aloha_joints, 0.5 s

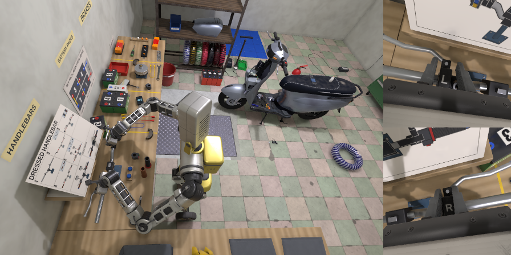R joints 72 34 -71 96 -132 82 58, 574 -140 186, 54 0 -84, 0 -100 -1, 22. L joints 54 27 -45 98 -147 93 44, 572 155 187, 55 0 -84, 1 -100 0, 38. Torso joints 459. Base. Camera 176 477 1353, -11 -54 -83, -99 2 12
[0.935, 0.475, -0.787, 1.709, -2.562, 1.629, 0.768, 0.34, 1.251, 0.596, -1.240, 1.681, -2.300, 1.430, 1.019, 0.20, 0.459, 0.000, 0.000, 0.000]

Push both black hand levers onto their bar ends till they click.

[0.934, 0.479, -0.790, 1.712, -2.561, 1.629, 0.763, 0.34, 1.249, 0.602, -1.239, 1.686, -2.295, 1.424, 1.006, 0.34, 0.459, 0.000, 0.000, 0.000]
